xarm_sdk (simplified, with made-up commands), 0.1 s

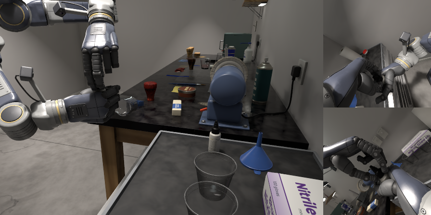R 474 129 180, 22 97 8, 97 -23 7, 0, tips 21 55 116, 20 40 74, 5 36 71, -10 32 67, -19 27 79. L 461 69 212, 3 2 -100, -37 93 1, 16, tips 15 -31 123, 24 -63 125, 6 -61 124, -10 -40 61, -21 -40 55. Camera 754 -383 342, -27 90 -35, 96 29 0
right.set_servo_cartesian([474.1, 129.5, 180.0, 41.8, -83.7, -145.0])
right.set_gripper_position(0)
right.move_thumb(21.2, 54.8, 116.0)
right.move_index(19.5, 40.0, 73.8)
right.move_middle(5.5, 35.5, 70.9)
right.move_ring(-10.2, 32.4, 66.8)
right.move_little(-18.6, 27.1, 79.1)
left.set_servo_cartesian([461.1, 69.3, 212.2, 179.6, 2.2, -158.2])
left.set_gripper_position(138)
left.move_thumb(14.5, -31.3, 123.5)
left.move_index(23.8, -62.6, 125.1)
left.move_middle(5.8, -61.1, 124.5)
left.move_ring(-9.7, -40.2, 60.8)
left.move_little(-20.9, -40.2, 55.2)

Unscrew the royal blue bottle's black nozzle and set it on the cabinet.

right.set_servo_cartesian([474.2, 128.4, 179.4, 41.8, -83.7, -145.2])
right.move_thumb(21.0, 60.2, 113.3)
right.move_index(19.6, 38.3, 69.9)
right.move_middle(5.5, 36.4, 67.1)
right.move_ring(-10.9, 34.8, 64.5)
right.move_little(-17.4, 26.7, 78.8)
left.set_servo_cartesian([461.0, 67.9, 212.3, 180.3, 1.7, -138.6])
left.set_gripper_position(9)
left.move_thumb(16.8, -44.6, 119.2)
left.move_index(21.8, -52.6, 122.1)
left.move_middle(5.5, -53.7, 121.5)
left.move_ring(-9.8, -40.2, 58.7)
left.move_little(-20.8, -40.1, 53.4)
